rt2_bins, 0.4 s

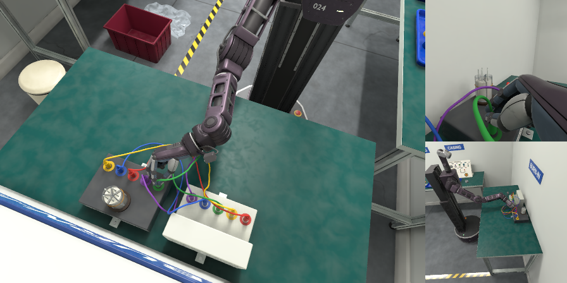R 716 -359 92, 72 -17 -67, 5 -96 29, 0, tips 14 33 104, 21 43 105, 5 46 105, -8 34 54, -18 33 49. Base. Camera 876 -210 713, -44 -5 -90, -23 97 6

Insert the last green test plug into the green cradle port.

0 127 129 122 128 128 128 255 128 130 127 128 127 128 128 127 128 128 128 127 129 129 126 128 128 128
